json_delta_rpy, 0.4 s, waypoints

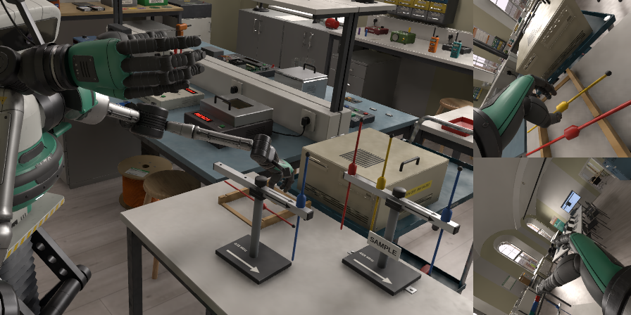R 441 -198 681, 76 63 15, 62 -77 10, 96, tips 15 -12 123, 21 106 124, 4 106 125, -13 107 122, -28 104 102. L 560 575 70, -11 19 -97, -65 -75 -8, 38, tips 15 -21 125, 24 -74 126, 6 -73 125, -10 -40 66, -21 -39 60. Base. Camera 631 -828 822, -14 90 -42, 98 18 7

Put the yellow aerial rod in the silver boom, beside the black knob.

{"right": {"position": {"x": -0.2, "y": -0.1, "z": 0.0}, "rotation": {"roll": 0.1, "pitch": 0.1, "yaw": -0.1}}, "left": {"position": {"x": -0.2, "y": 5.3, "z": -23.2}, "grip": 0.27, "thumb": {"thumb_x": 0.0, "thumb_y": -6.0, "thumb_z": 0.0}, "index": {"index_x": 0.0, "index_y": 7.0, "index_z": 0.0}, "middle": {"middle_x": 0.0, "middle_y": 5.0, "middle_z": 0.0}, "ring": {"ring_x": -0.1, "ring_y": -0.2, "ring_z": -0.5}, "little": {"little_x": 0.3, "little_y": 0.0, "little_z": 0.0}}, "base": {"forward": 0.4, "left": -0.3, "turn_left": -0.1}}
